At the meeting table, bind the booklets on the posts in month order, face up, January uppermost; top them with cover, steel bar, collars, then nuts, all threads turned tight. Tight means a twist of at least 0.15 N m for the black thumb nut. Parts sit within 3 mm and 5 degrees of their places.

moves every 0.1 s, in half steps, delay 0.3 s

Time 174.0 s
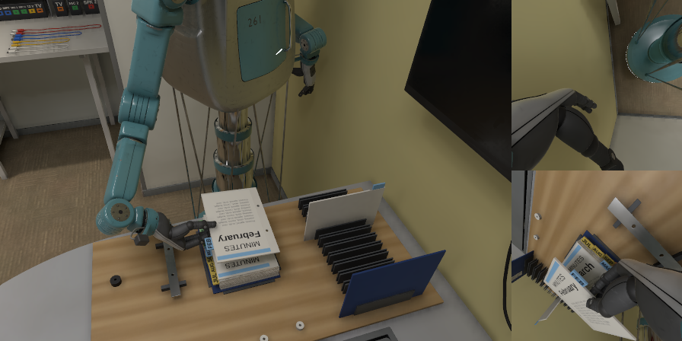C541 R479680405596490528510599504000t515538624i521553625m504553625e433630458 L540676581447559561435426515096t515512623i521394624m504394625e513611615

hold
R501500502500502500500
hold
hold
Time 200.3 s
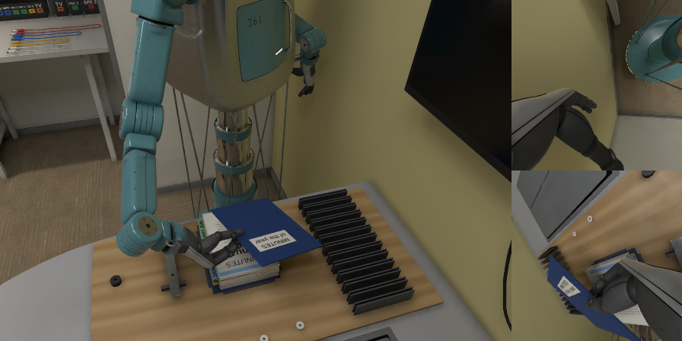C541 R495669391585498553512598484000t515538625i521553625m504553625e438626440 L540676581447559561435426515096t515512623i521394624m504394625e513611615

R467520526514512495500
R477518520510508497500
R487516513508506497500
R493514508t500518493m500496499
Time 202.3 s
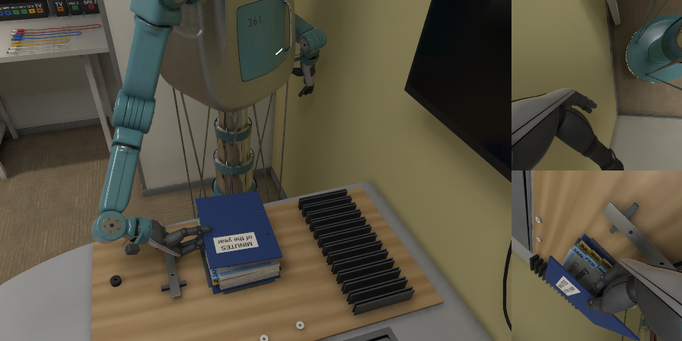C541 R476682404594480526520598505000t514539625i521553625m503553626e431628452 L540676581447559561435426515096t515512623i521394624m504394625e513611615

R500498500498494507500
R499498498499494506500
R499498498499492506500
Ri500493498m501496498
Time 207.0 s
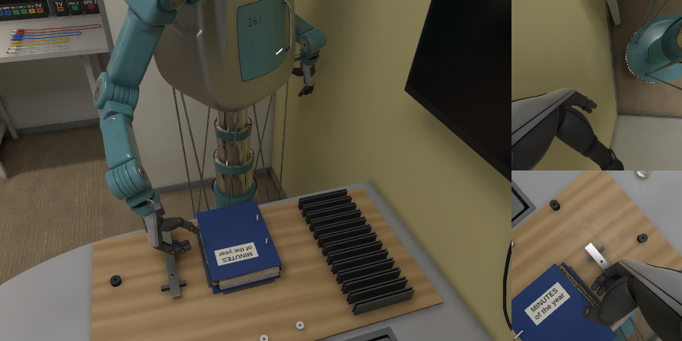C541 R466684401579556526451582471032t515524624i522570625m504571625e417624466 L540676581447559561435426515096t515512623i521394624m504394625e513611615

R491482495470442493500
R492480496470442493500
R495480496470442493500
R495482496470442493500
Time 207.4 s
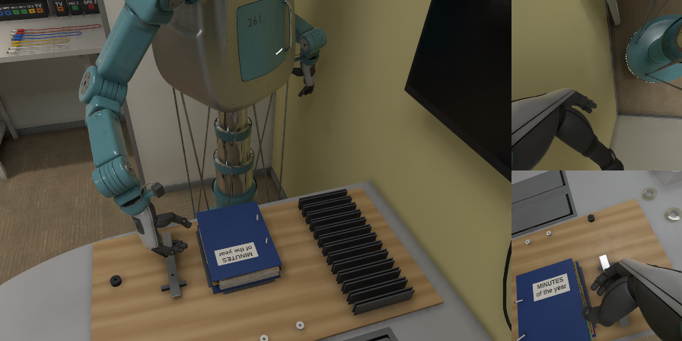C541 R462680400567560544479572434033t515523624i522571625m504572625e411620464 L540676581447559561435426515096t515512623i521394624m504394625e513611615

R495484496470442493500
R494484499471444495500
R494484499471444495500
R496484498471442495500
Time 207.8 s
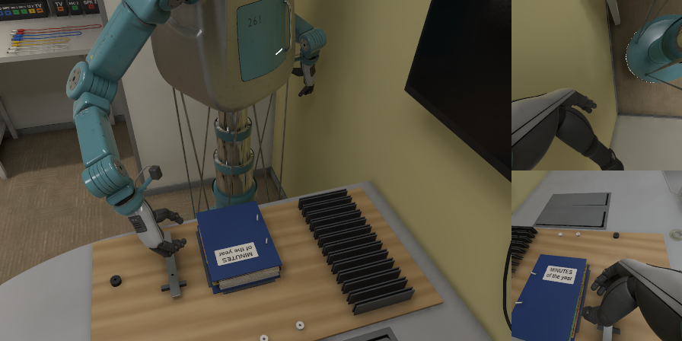C541 R460676400549569554514555418033t515523624i522571625m504572625e406616460 L540676581447559561435426515096t515512623i521394624m504394625e513611615

R494486499471442495500
R496486501470442493500
R496486501470442493500
R494486502471442495500
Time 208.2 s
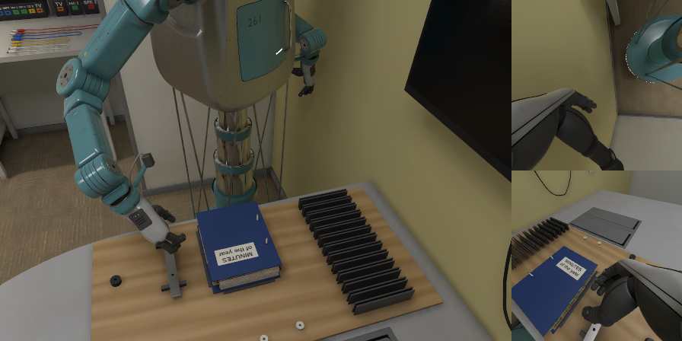C541 R458673399531578555545538420033t515523624i522571625m504572625e403612456 L540676581447559561435426515096t515512623i521394624m504394625e513611615

R494488502471440495500
R493488501470440493500
R493490501470440493500
R492490503470440493500
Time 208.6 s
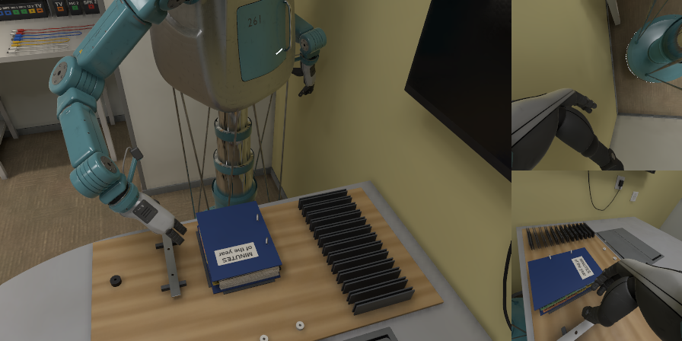C541 R456670399511589544580518443033t515523624i522571625m504572625e402610453 L540676581447559561435426515096t515512623i521394624m504394625e513611615

R492490503470440493500
R491490502471442495500
R491494502472446494500
R492500503477454493500
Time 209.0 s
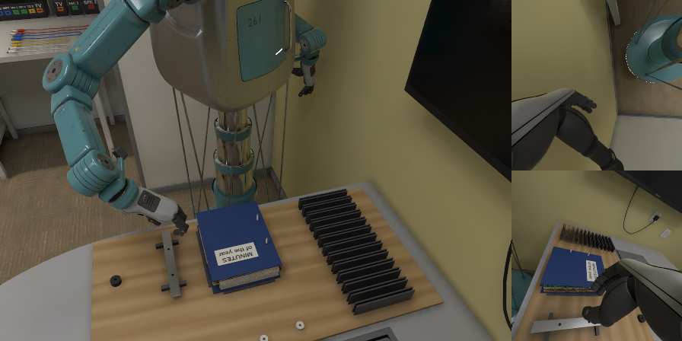C541 R455669399501596528597506475033t515523624i522571625m504572625e400607451 L540676581447559561435426515096t515512623i521394624m504394625e513611615

R494508502484466495500
R496512501490478497500
R497510500
R500504500
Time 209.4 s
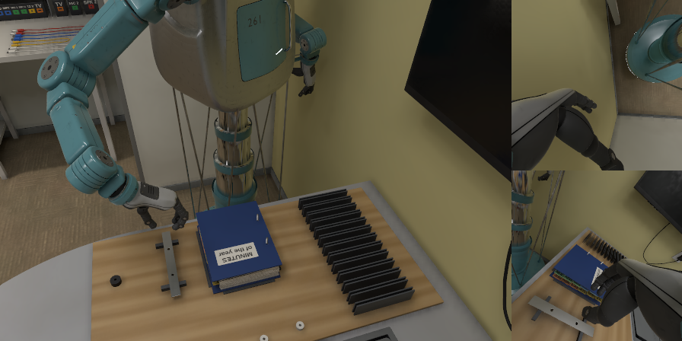C541 R453667398499600505598500519033t515523624i522571625m504572625e399605450 L540676581447559561435426515096t515512623i521394624m504394625e513611615

hold
hold
hold
R500508500e501510502 L500508500e496508498
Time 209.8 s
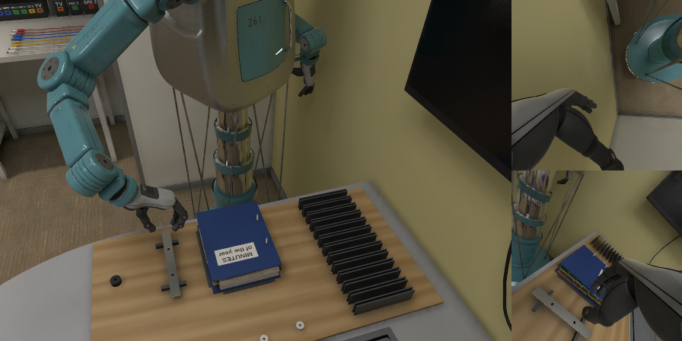C541 R452669398500600500596500528033t515523624i522571625m504572625e399606449 L540676581447559561435426515096t515512623i521394624m504394625e513611615

R500524500e504524502 L500524500e492522493
R500540500e504538502 L500538500e490536490
R500550500e507546502 L500550500e490542490
R500552500e507548502 L500552500e493542491
R500546500e506544501 L500546500e494540492
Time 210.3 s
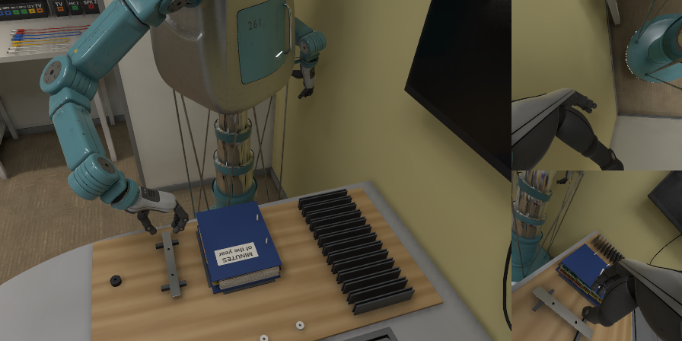C541 R452671399500600500596500528033t515523624i522571625m504572625e400608449 L540678581447559561435425515096t515512623i521394624m504394625e512613614

R499540498e503540500 L500540500500500500500e494538495
R499540498e503540500 L500540500e494538495
R500542500e503542500 L500540500e494538495
R501542502e504544502 L500542500e492538493
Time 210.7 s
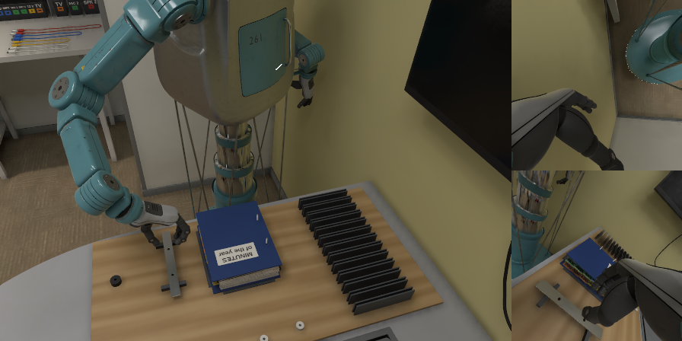C541 R452682399500600501596500528033t515523624i522571625m504572625e401617450 L540689581447559561435425515096t515512623i521394624m504394625e510622612

R500540500e502542503 L500540500e491538492
R500530500e500538503 L500532500e489534493
R500514500e500524503 L500516500e491522495
Le492506496
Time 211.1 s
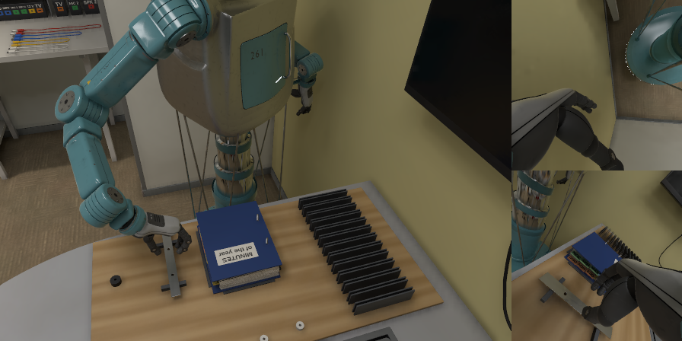C541 R452691398500600501596500528033t515523624i522571625m504572625e402626450 L540697581447559561435425515096t515512623i521394624m504394625e509630611

R500500500
hold
hold
R500514500498498501500
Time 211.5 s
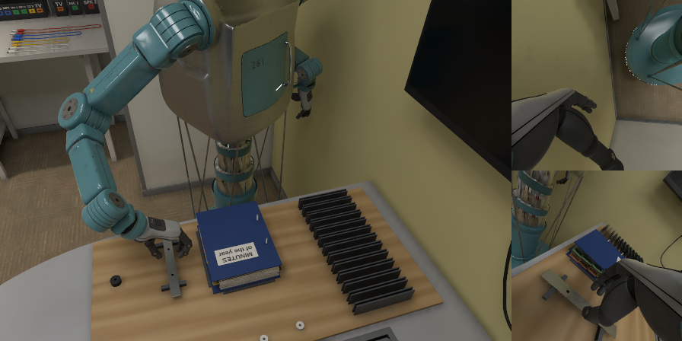C541 R452694398500600500596500528033t515523624i522571625m504572625e402631450 L540701581447559561435425515096t515512623i521394624m504394625e507634609

R498524501
R498530501
R500528500499500498500
R503526500
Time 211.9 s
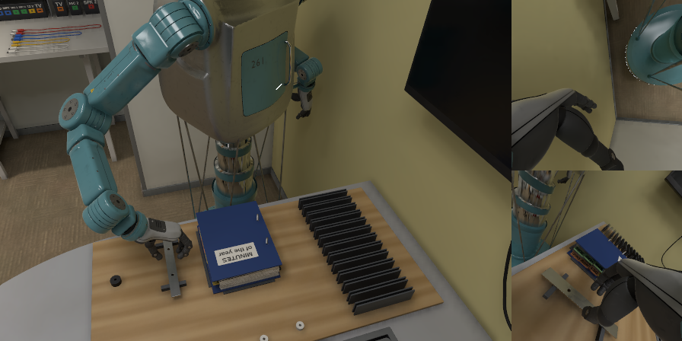C541 R452695398500600500596500528033t515523624i522571625m504572625e402632450 L540701581447559561435425515096t515512623i521394624m504394625e507634609

R501520502
R500512500
hold
hold
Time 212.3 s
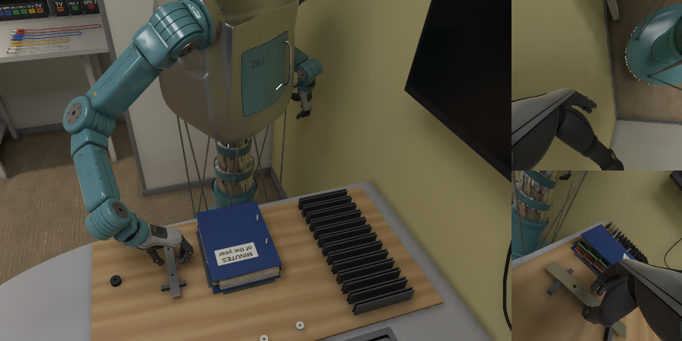C541 R452702399500600499596500529033t515523624i522571625m504572625e404634450 L540701581447559561435425515096t515512623i521394624m504394625e507634609

Rt500503500i500498500m500497500
Rt500505500i500496500m500495500
Ri500496500
Rt500504500i500495500m500495500
Rt500503500i500495500m500495500
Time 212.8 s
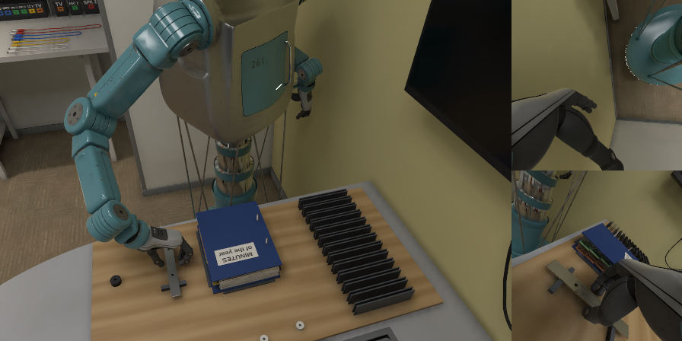C541 R452703398500600499596500529031t515524624i521570625m504570625e404634450 L540702581447559561435425515096t515512623i521394624m504394625e507634609

Rt500503500i500495500m500495500
Rt500499500i500495500m500495500
Rt500505499i499497499m500498499
Rt502518495i499490497m500496498
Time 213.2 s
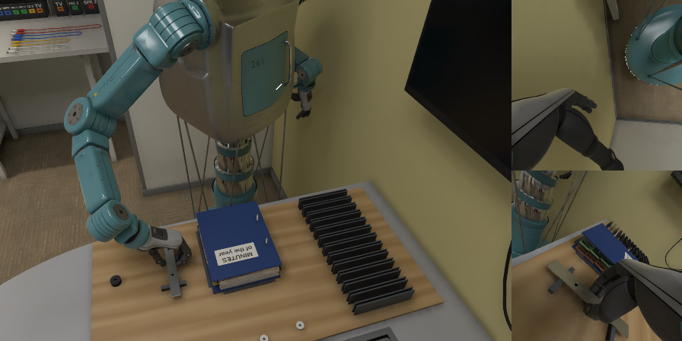C541 R452703398500600499596500529020t515528624i522564625m504564625e404634450 L540702581447559561435425515096t515512623i521394624m504394625e507634609

Rt503530489i499484493m501493496
Rt503531487i499482492m501491496
Rt503531487i499480491m501489495
Ri499480492
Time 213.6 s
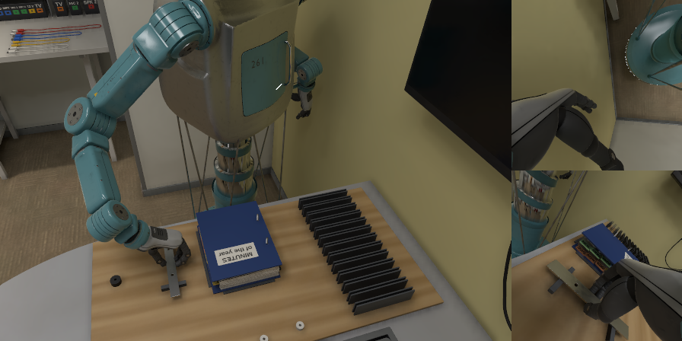C541 R452703398500600499596500529017t515530624i521562625m504562625e404634450 L540702581447559561435425515096t515512623i521394624m504394625e507634609

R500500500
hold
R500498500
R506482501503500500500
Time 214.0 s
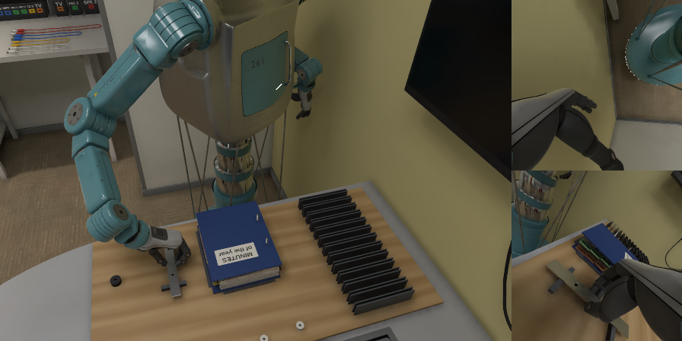C541 R452703398500600499596500529016t515531624i521562625m505562625e404634450 L540702581447559561435425515096t515512623i521394624m504394625e507634609

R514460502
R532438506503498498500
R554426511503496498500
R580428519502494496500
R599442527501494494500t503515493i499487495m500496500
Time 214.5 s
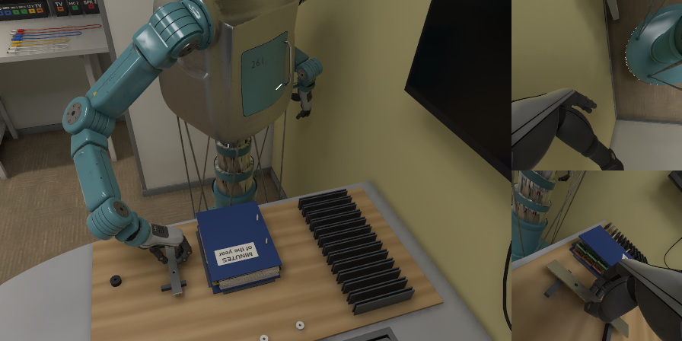C541 R453700399500600500596500529016t515531624i521562625m505562625e404633450 L540702581447559561435425515096t515512623i521394624m504394625e507634609

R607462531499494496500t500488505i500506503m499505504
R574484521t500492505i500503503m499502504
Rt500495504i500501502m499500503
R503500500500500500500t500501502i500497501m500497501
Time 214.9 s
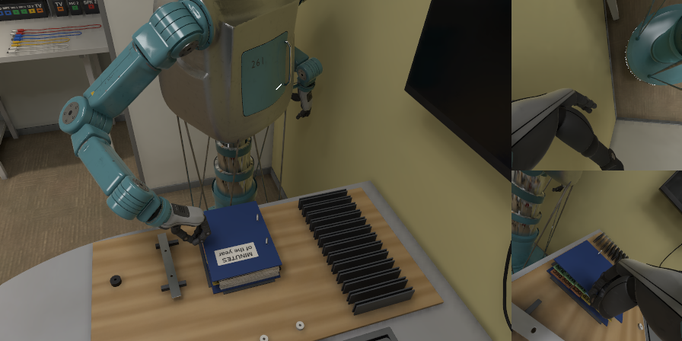C541 R469685403502600502595497532000t515546619i521553623m505553621e404632446 L540702581447559561435425515096t515512623i521394624m504394625e507634609

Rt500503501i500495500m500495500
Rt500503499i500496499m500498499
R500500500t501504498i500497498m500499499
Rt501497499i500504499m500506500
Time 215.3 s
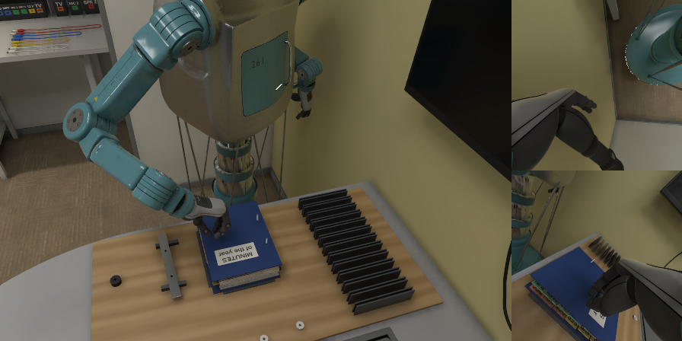C541 R479683405503600501594497534001t515539624i521556626m504555626e406634444 L540702581447559561435425515096t515512623i521394624m504394625e507634609

Rt500486501i500514501m500515501
Rt500481501i500516501m500518501
Ri500514501
Ri500507500m500507500
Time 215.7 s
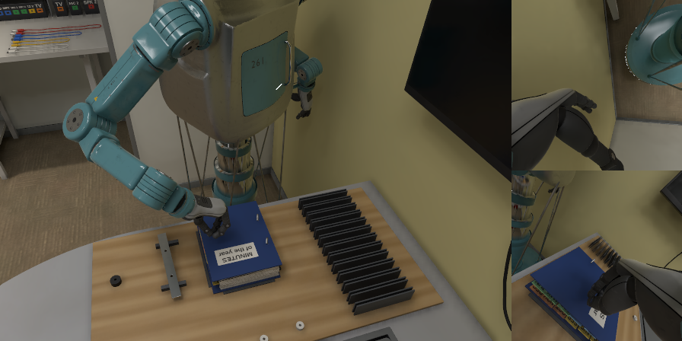C541 R479683405503600501594497534000t515541623i521553625m504553625e406634443 L540702581447559561435425515096t515512623i521394624m504394625e507634609

hold
hold
hold
hold
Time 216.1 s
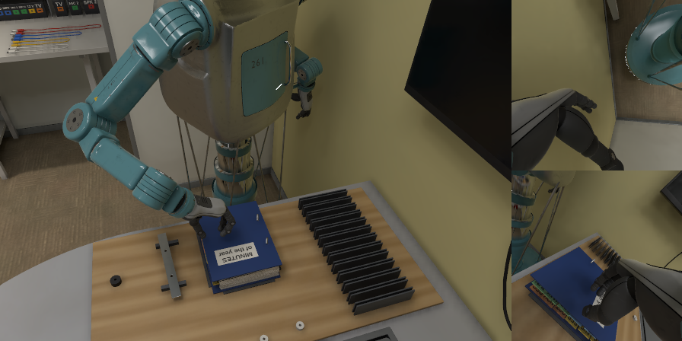C541 R479683405503600501594497534032t515524624i521570626m504571626e406634444 L540702581447559561435425515096t515512623i521394624m504394625e507634609

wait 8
R482500493
R460500488
R434510483501502502500
R416522479500504503500
R414534478
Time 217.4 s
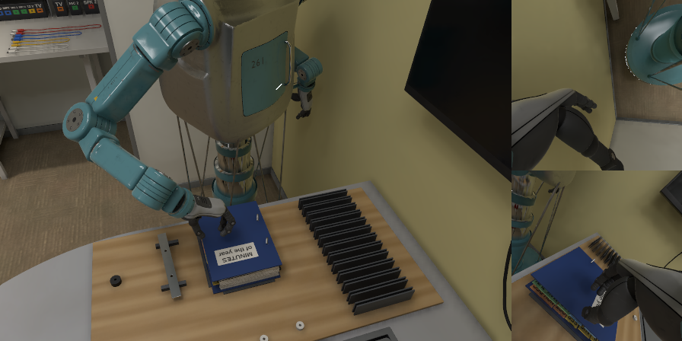C541 R478683405503600501594497534034t515523624i521571626m504572626e406633444 L540702581447559561435425515096t515512623i521394624m504394625e507634609

R424536480500504503500
R441534485498502504500
R455528491498502504500
R472526494
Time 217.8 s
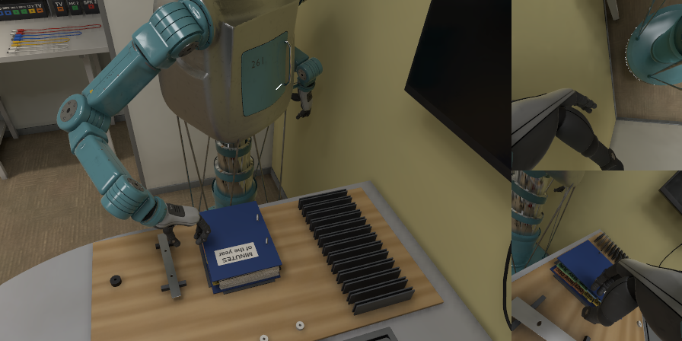C541 R462687401502600501595498532034t515523624i521571626m504572626e402631448 L540702581447559561435425515096t515512623i521394624m504394625e507634609

R488522497
R496514498498500501500
hold
hold
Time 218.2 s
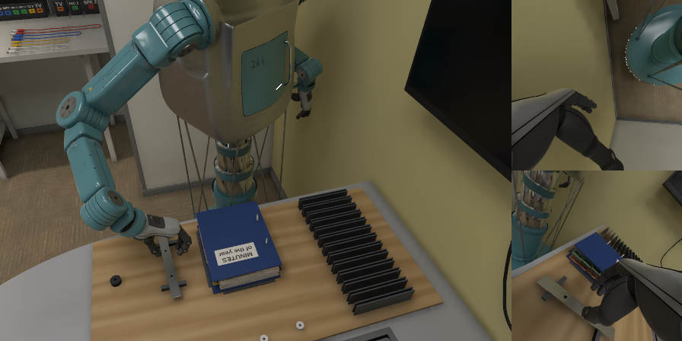C541 R452693398500600501595499530034t515523624i521571626m504572626e401630450 L540702581447559561435425515096t515512623i521394624m504394625e507634609

hold
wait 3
R499512498500496500500
R499524496500492500500
R500528497
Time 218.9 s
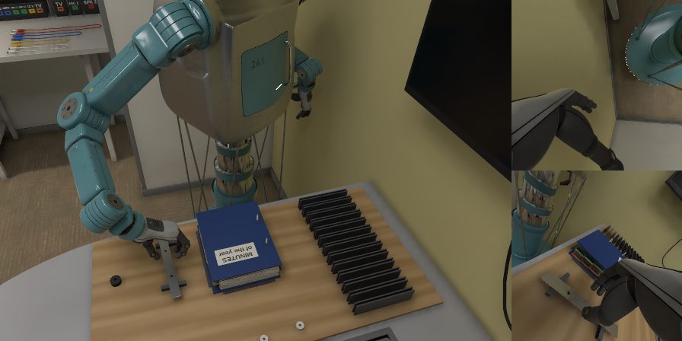C541 R451695398500600500595500530034t515523624i521571626m504572626e402631450 L540702581447559561435425515096t515512623i521394624m504394625e507634609

R500526497500496500500
R500524500
R500520500
R500512500
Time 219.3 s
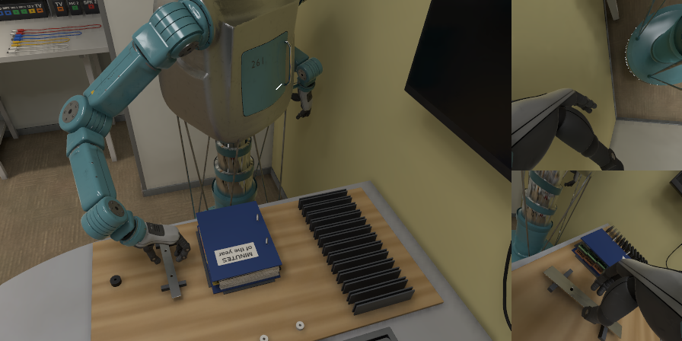C541 R451699398500600500594500534034t515523624i521571626m504572626e403632448 L540702581447559561435425515096t515512623i521394624m504394625e507634609

R500504500
hold
Rt500504500i500496500m500496500
Rt500506500i500494500m500494500
